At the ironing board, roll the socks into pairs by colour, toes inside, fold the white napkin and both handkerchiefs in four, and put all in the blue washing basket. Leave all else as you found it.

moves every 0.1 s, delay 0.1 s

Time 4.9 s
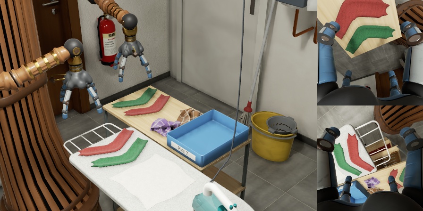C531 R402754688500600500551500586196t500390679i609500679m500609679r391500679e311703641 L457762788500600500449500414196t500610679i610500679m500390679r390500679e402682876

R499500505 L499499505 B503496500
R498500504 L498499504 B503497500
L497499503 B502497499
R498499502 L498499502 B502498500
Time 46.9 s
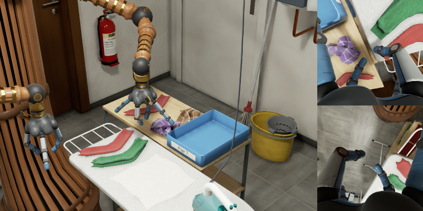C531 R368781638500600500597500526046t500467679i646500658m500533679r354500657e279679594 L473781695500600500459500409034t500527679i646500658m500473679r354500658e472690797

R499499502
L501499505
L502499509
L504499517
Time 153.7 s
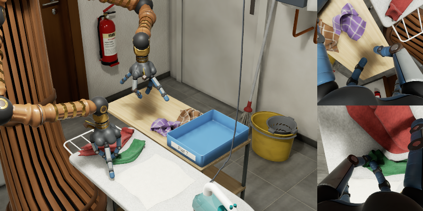C531 R436798646505600506599494516000t500489680i630500670m500509678r370500670e352695586 L473765731500600500437500422034t500527679i646500657m500473679r354500658e472686835

R504488502497499513500i495500503
R506489502497498514500i495500503
R507490502497498515500i496500502
R508493503497497516500
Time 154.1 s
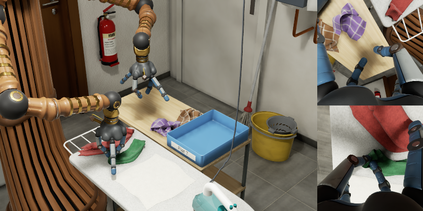C531 R438794647485599503597514518000t500489680i625500673m500509678r372500672e368691590 L473765731500600500437500422034t500527679i646500657m500473679r354500658e472686835

R509495504497497516500i497500501
R510498504496497515500i497500501
R511500504496497515500i496500501
R512501504496497514500i496500502
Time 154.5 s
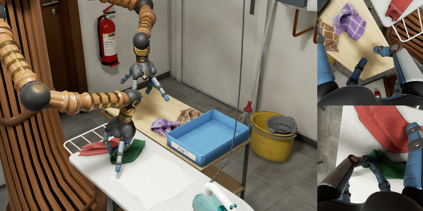C531 R442792648462593497590538521000t500489680i620500675m500509678r373500672e387690601 L473765731500600500437500422034t500527679i646500657m500473679r354500658e472686835

R511503504496496513500i496500502
R511505505497496512500
R511506505497497511500
R509506504497498508500
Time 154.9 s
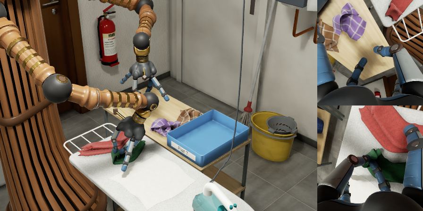C531 R447793650444583491579556524000t500489680i616500677m500508678r373500672e402691618 L473765731500600500437500422034t500527679i646500657m500473679r354500658e472686835

R507505503497499506500
R505503501498500504500
R504502501499500502500
hold
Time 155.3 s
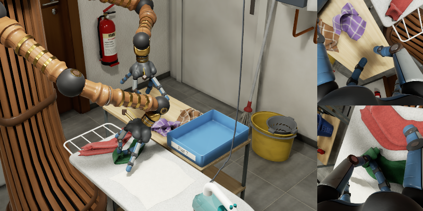C531 R450795651437577488573564522000t500489680i616500677m500508678r373500672e408692628 L473765731500600500437500422034t500527679i646500657m500473679r354500658e472686834

hold
hold
hold
hold
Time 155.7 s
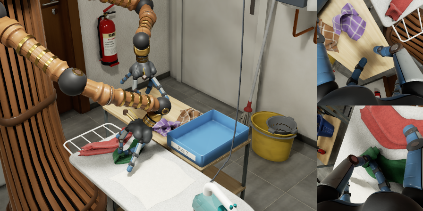C531 R451795651437577488573564522000t500489680i616500677m500508678r373500672e408692628 L473765731500600500437500422034t500527679i646500657m500473679r354500658e472686835

hold
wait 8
R498500500500500498500t500526482m500469476
R498500499500499496500t500517488i509500495m500480485r495500496e499496494
R498501498501499494500t500500495i520500488m500500496r487500490
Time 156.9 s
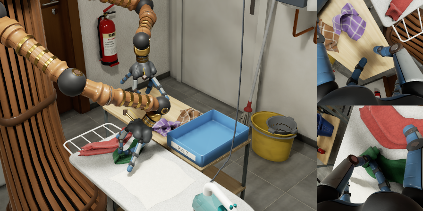C531 R451796651439578487575562523000t500489680i617500677m500508678r372500672e407691626 L473765731500600500437500422034t500527679i646500657m500473679r354500658e472686835

R498501499502499491500t500489499i523500486m500513501r488500491
R498500499503500488500t500488500i517500489m499515502r487500490
R499499499504500486500t500488501i513500490m499516503r491500492
R498499499504501486500t500496501i508500493m500507502
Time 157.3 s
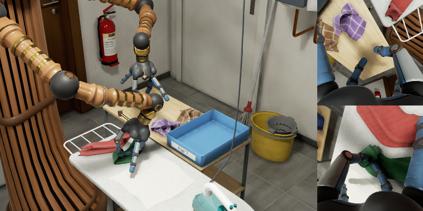C531 R451797651453588490584548525026t500477679i640500662m500522678r357500660e400690614 L473765731500600500437500422034t500527679i646500657m500473679r354500658e472686835

R498499500505501486500t500501500m500501501r497500497
R498498500505501486500t500502500e475498474
R497498499504501486500
R497499499504500486500
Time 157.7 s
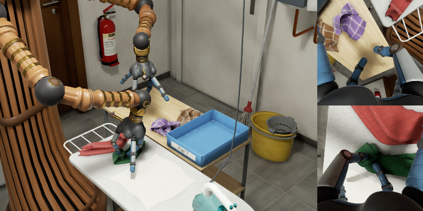C531 R452796651473596495593527526027t500477679i646500657m500523679r354500657e388689602 L473765731500600500437500422034t500527679i646500657m500473679r354500658e472686835

R497499499505500486500
R496498499505501486500
R496498499505501486500
R496498499505500485500
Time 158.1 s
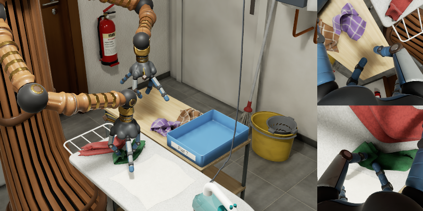C531 R451796651495600502596505527026t500477679i646500657m500523679r354500657e374691593 L473765731500600500437500422034t500527679i646500657m500473679r354500658e472686835

R496498499504501485500e467506485
R495498499504501486500
R495497499505500486500
R495497499504500487500
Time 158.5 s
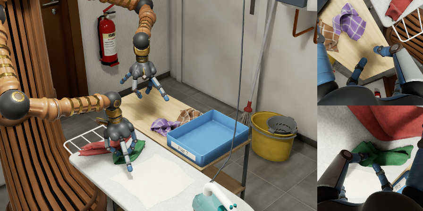C531 R451795651517598508595482526026t500477679i646500657m500523679r354500657e358694587 L473765731500600500437500422034t500527679i646500657m500473679r354500658e472686835

R496497499503501489500
R497498500503501493500
R498498500502500495500
hold
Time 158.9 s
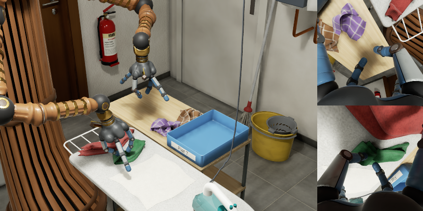C531 R450794651529595512592469524026t500477679i646500657m500523679r354500657e348697586 L473765731500600500437500422034t500527679i646500657m500473679r354500658e472686835

hold
hold
R498500500500500499500t500502500m500497500
R496499499501500497500t500508500m500494500
R494499499502500494500t500510500
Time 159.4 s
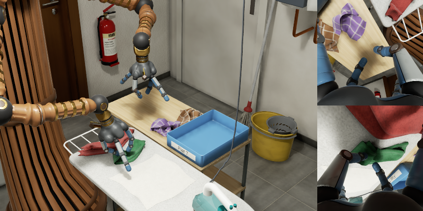C531 R450794651530595512592468524024t500478679i646500657m500522679r354500657e345698586 L473765731500600500437500422034t500527679i646500657m500473679r354500658e472686835

R493500498502500491500t500505500m500494499
R492500498503501491500t500502500
R492500498503501493500t500504498i498500502m500491496r502500502
R494500499501500497500t500502500i500500501m500498500r500500501
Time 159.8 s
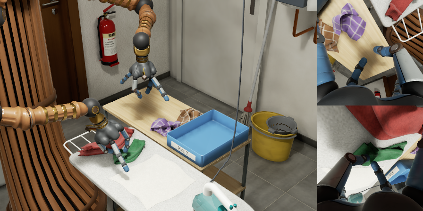C531 R448794650541590515587456522010t500486679i646500657m500515678r354500657e333702586 L473765731500600500437500422034t500527679i646500657m500473679r354500658e472686835

R495502500499500502500t500503499i499500501m500496498r501500501
R498501500497500509500t500507496i493500506m500490494r507500505
R501500500495499515500t500510494m500486491r508500506e546482497
R502500501495499518500t500507496i492500506m500490494r508500506
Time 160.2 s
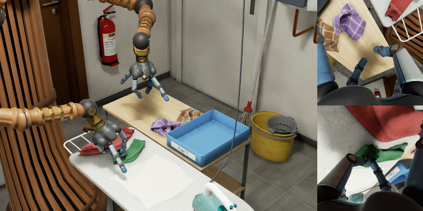C531 R446795649534593513590464523000t500492676i642500661m500508675r359500661e342698585 L473765731500600500437500422034t500527679i646500657m500473679r354500658e472686834

R502500502495499519500i492500506r508500506
R502500501494499519500i492500506m500493496r508500505
R501500501494499519500i492500505r508500505
R502500502494499518500t500504497i492500505r508500505
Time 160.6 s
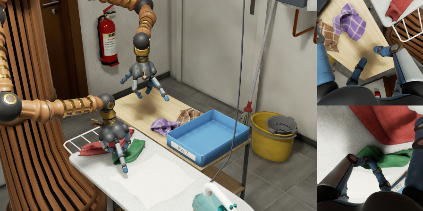C531 R446796649507600506596492526000t500492676i633500668m500507675r368500668e364692588 L473765731500600500437500422034t500527679i646500657m500473679r354500658e472686834

R503500502495499518500t500504498i492500505m500494497r507500504
R502500501495500517500i492500505r507500504
R502499501495500514500t500504498i492500504r507500504e536494521
R501499501497499510500r506500503
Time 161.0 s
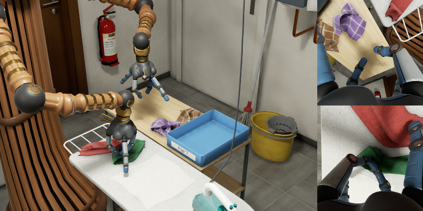C531 R447796650481598499594519527000t500492676i623500674m500507675r376500673e381689597 L473765731500600500437500422034t500527679i646500657m500473679r354500658e472686835

R500499501498500506500t500503498i496500502m500496497r506500503
R499500500499500502500t500502499i496500502m500497499r505500503
hold
R498499500m500497499
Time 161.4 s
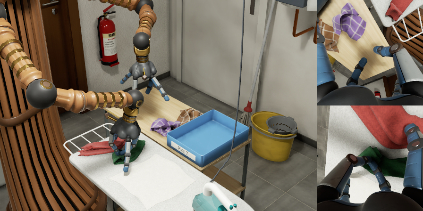C531 R447796650473596496593527527000t500492676i617500677m500508675r383500676e385689599 L473765731500600500437500422034t500527679i646500657m500473679r354500658e472686835

Rt500502499i499500500
Rt500501499i502500499m500499499r499500499
Rt500501500i504500498m500499500r496500498
Rt500496501i510500495m500505501r490500495
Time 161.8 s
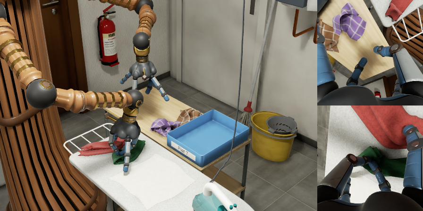C531 R447796650473596496593527527000t500491677i617500676m500508676r383500676e385689599 L473765731500600500437500422034t500527679i646500657m500473679r354500658e472686835

R498500499500500501500t500488502i517500490m500513503r480500489
R496500499500500502500t500489500i521500486m500519503r479500487
R496500499499500502500t500485501i516500489m500517502r483500488
R496499499499500502500i513500491r489500491
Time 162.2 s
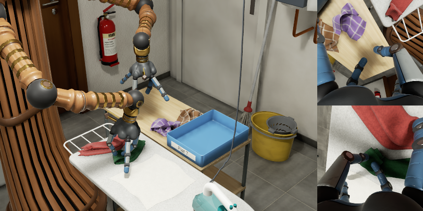C531 R446796650471596495592529527025t500478678i637500664m500523678r361500664e386689600 L473765731500600500437500422034t500527679i646500657m500473679r354500658e472686835

R495499498500500502500i508500494m500506501r493500494
R494500498501500499500i505500496
R493501498501500495500m500502501
R493501498502500492500r499500499
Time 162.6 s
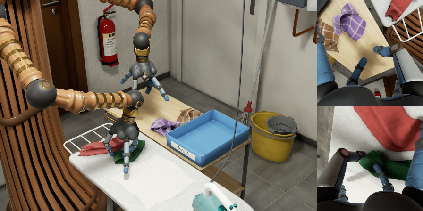C531 R445796649473596496592527527037t500472679i645500658m500529679r355500658e383689598 L474765731500600500437500422034t500527679i646500657m500473679r354500658e472686835

R494501498502500492500
R494502498502501492500e483501489
R495503499503501492500e482501489
R496502499504500491500
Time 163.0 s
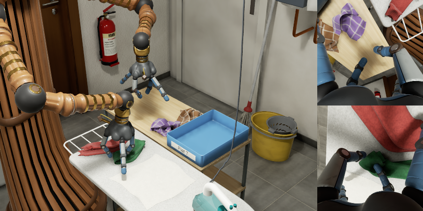C531 R443797649485599499595514527038t500472679i645500658m500529679r354500658e374690592 L473765731500600500437500422034t500527679i646500657m500473679r354500658e472687835

R496503499504500491500
R496503499503501491500
R496503499503501490500
R496504499503500491500
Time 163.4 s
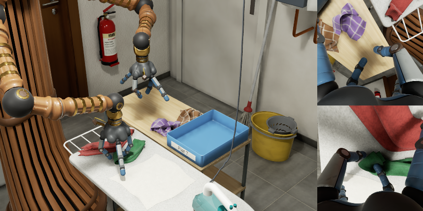C531 R443799648500600504596499526037t500472679i645500658m500529679r354500658e363692588 L473765731500600500437500422034t500527679i646500657m500473679r354500658e472686835

R497504499503500493500m500500501
R498503499502500495500
R498503500502500497500
hold
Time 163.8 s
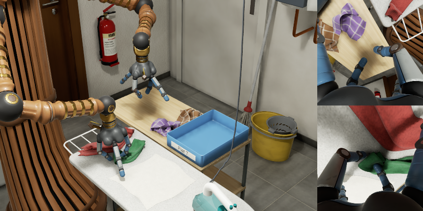C531 R442799648508599508596490526037t500472679i645500658m500528679r354500658e356694586 L473765731500600500437500422034t500527679i646500657m500473679r354500658e472686835

R499502500500500500500
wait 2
R499502500t500502500m500497500
R500503500t500504500m500495500
R501503501500500500500t500505500
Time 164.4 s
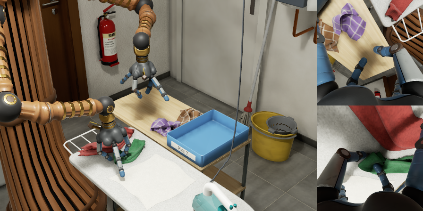C531 R443800648509599508596489526034t500473679i645500658m500527679r354500658e356694586 L473765731500600500437500422034t500527679i646500657m500473679r354500658e472687835

R501503501t500504500m500501500
R501502501500500500500t500504500
R501502501500500499500t500504501
R502502501t500504500
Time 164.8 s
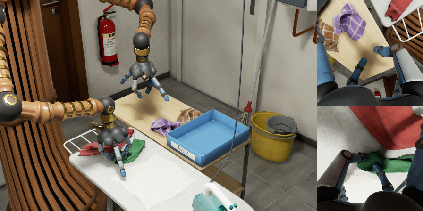C531 R444800649510599509596488526025t500479678i645500658m500524677r354500658e356695587 L473765731500600500437500422034t500527679i646500657m500473679r354500658e472687835

R502502501500500499500t500504500
R503502501t500504500
R503501501500500499500t500503501
R502501502501500498500t500503501
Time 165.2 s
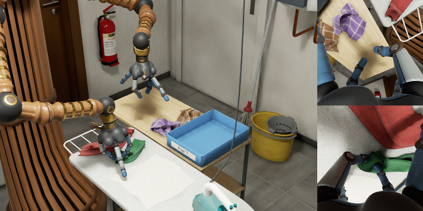C531 R445800649512599508596487526021t500485678i645500658m500525678r354500658e356695587 L473765731500600500437500422034t500527679i646500657m500473679r354500658e472687834

R502501502t500504501
R501502501501500498500t500504501
R501502501501500497500t500504500
Rt500504501
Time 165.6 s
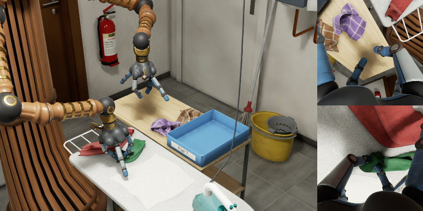C531 R446800649514598510595484526015t500491679i645500658m500526678r354500658e354696587 L473765731500600500437500422034t500527679i646500657m500473679r354500658e472686835

Rt500504500
Rt500505501
Rt500507499m500495498
Rt500512492i495500504m500481491r505500505
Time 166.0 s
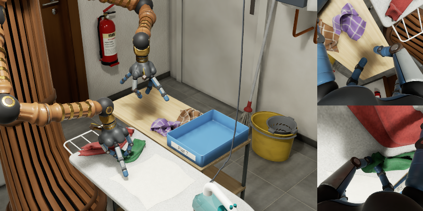C531 R446800649516598510595482526011t500497679i645500658m500527679r354500658e354696587 L473765731500600500437500422034t500527679i646500657m500473679r354500658e472686835

R500501500t500519485i492500506m500469483r508500506
R501498500499500503500t500521482i492500506m500466479r508500506
R501495501498500506500t500521484i492500506r508500506
R501493501497498509500i492500506r508500506
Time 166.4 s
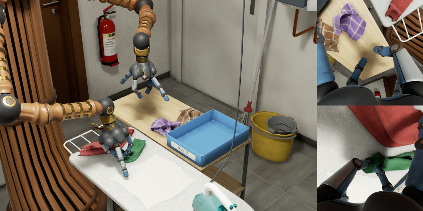C531 R447800649513599509595485526005t500498677i638500664m501523677r362500664e357695588 L473765731500600500437500422034t500527679i646500657m500473679r354500658e472686835

R502492501496496510500i492500505r508500505
R503491502496494512500i492500505r508500505e539483509
R504490503496493513500i492500505m500470481r508500505
R504491504495492514500i492500505r508500505
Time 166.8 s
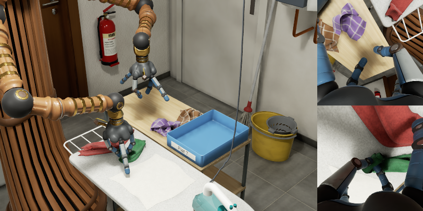C531 R448796650496600504594502533005t500498677i629500670m500522677r371500670e372689591 L473765731500600500437500422034t500527679i646500657m500473679r354500658e472687835

R504493504494492515500i491500505r509500505
R506494504493492514500i492500504r508500504
R506495505492492514500i494500503
R507497506492492514500i496500502r504500502
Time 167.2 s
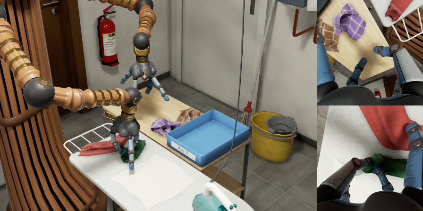C531 R449794651475597494587525543005t500498677i619500676m500522676r381500676e391685602 L473765731500600500437500422034t500527679i646500657m500473679r354500658e472687835

R507498507492491514500
R507500507492490513500
R507502507492490511500
R507504507492490510500
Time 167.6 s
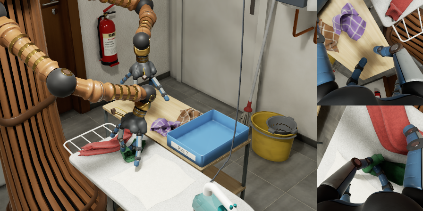C531 R453793654457588478572548550004t500498678i616500677m500521676r384500677e406685619 L473765731500600500437500422034t500527679i646500657m500473679r354500658e472687835

R506504506493490509500e526502544
R505504506494491507500
R504503505495493505500
R502503504496495503500
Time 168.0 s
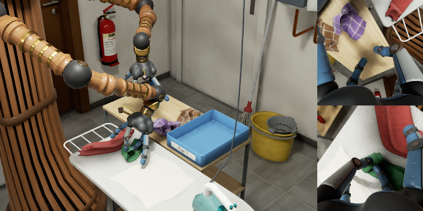C531 R456795656450579464558561554004t500497678i616500677m499521676r384500677e415686634 L473765731500600500437500422034t500527679i646500657m500473679r354500658e472686834

R500502501497496501500
R499501500
hold
hold
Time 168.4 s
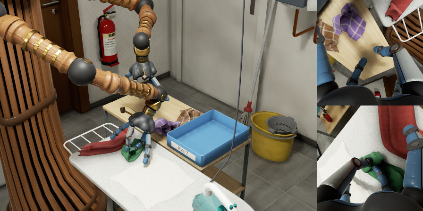C531 R456796657450576459554564554004t500497678i616500677m499521676r384500677e416686637 L473765731500600500437500422034t500527679i646500657m500473679r354500658e472686834

R499499500501500499500t500519486i502500499m501474485r497500499
R500499501502499498500t500503494i514500492m501485493r486500492
R501499502503498497500t500486500i521500488m501499501r478500487
R501500503504498495500t500480501i522500487m501505503r481500488
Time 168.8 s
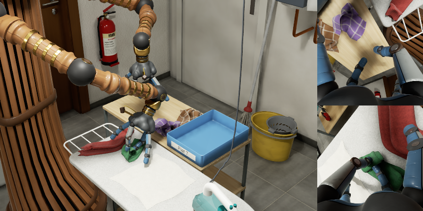C531 R457796657452578460555562556006t500494678i623500674m499519675r377500674e415686635 L473765731500600500437500422034t500527679i646500657m500473679r354500658e472686834

R501500504505498493500t500481501i518500487m501508504r484500489
R501499503506498492500t500487501i511500491r489500491
R501499503508499492500t500497500m500502501
R501499502510500491500e488495475
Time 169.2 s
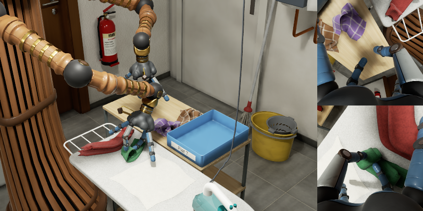C531 R459796659462586466559551562033t500473679i644500659m500525679r356500660e412684626 L473765731500600500437500422034t500527679i646500657m500473679r354500658e472686834

R501499501510500490500r497500497
R501499501510501490500t500501500
R500500501511501490500
R500500501511501490500r496500496
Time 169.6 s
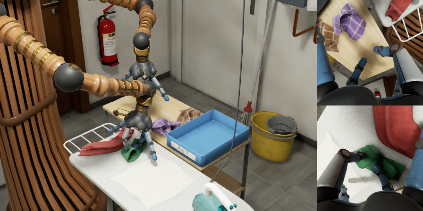C531 R460796660475595479566532568031t500475679i646500658m500525679r357500660e403683614 L473765731500600500437500422034t500527679i646500657m500473679r354500658e472686835

R499499500511500490500
R498499499511500491500
R497499498510501491500e474504477
R497499498510501490500
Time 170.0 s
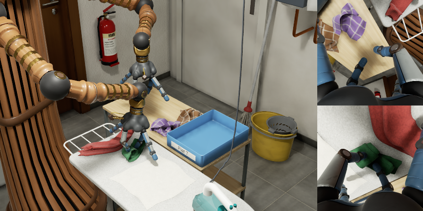C531 R461796661489599494569511571031t500475679i646500658m500525679r357500660e392685603 L473765731500600500437500422034t500527679i646500657m500473679r354500658e472686835

R497498498511501490500
R497498498511501490500
R497497498510500490500
R497497498510500490500t500501500
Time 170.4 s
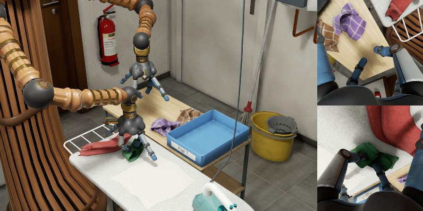C531 R461796661505599510570490571031t500475679i646500658m500525679r357500660e377689594 L473765731500600500437500422034t500527679i646500657m500473679r354500658e472686835

R496497498511501490500e467509485
R496496497511501490500e467509487
R496496497509500491500
R496497497508500493500
